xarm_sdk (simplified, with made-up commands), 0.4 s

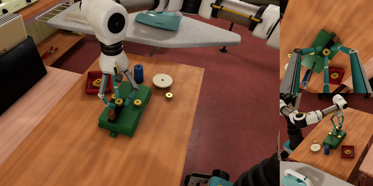R 555 47 108, -1 0 -100, 98 19 -1, 35, tips 0 -24 200, 20 12 199, -20 12 199. Camera 286 424 598, 32 -64 -70, -90 -44 -1
arm.set_servo_cartesian([554.9, 46.7, 108.1, -179.7, -0.1, 100.7])
arm.set_gripper_position(169)
arm.move_thumb(0.0, -24.0, 199.7)
arm.move_index(20.4, 12.1, 199.4)
arm.move_middle(-20.5, 11.8, 199.5)

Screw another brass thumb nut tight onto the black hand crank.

arm.set_servo_cartesian([555.4, 46.6, 107.0, -179.7, -0.1, 100.2])
arm.set_gripper_position(141)
arm.move_thumb(0.0, -19.5, 199.7)
arm.move_index(15.9, 9.1, 199.4)
arm.move_middle(-17.5, 10.3, 199.5)
